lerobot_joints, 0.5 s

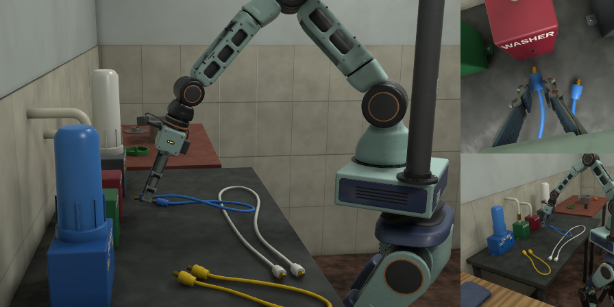R joints -8 37 23 105 -28 20 14, 557 270 905, 31 22 -93, 57 -82 0, 20. Torso joints 362. Base. Camera -274 1444 1345, 44 -87 -23, -89 -45 1
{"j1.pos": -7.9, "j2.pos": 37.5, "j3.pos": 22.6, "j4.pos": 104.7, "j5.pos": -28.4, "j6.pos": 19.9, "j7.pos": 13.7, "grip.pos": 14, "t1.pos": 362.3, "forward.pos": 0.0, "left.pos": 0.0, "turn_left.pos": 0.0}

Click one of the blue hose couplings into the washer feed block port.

{"j1.pos": -8.1, "j2.pos": 39.2, "j3.pos": 22.9, "j4.pos": 101.4, "j5.pos": -27.9, "j6.pos": 22.4, "j7.pos": 13.2, "grip.pos": 0, "t1.pos": 362.3, "forward.pos": -0.1, "left.pos": 0.0, "turn_left.pos": 0.0}
